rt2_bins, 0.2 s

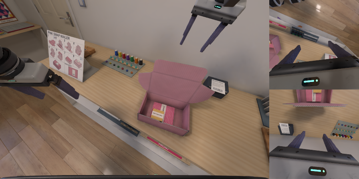R 587 -258 343, 27 0 -96, 48 87 14, 81. L 385 300 233, 26 0 -97, 0 100 0, 128. Base. Head 0 49. Camera 148 0 539, 66 0 -75, 0 -100 0

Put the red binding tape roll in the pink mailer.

0 128 128 128 128 128 128 93 128 128 128 128 128 128 0 128 128 152 128 128
